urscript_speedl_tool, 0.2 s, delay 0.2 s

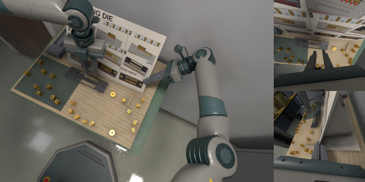R 110 631 282, -74 67 -8, 34 47 81, 3. L -137 587 294, -3 98 -20, 99 0 -14, 26. Base. Camera 717, 10 94 34, 99 -10 0

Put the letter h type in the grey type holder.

speedl(in_tool([-0.022, 0.010, -0.026, 0.00, 0.00, 0.00]), a=5) # right
rq_move(255) # right
speedl(in_tool([0.000, 0.000, 0.000, 0.00, 0.00, 0.00]), a=5) # left
rq_move(204) # left
set_base([0.000, 0.000, 0.00])
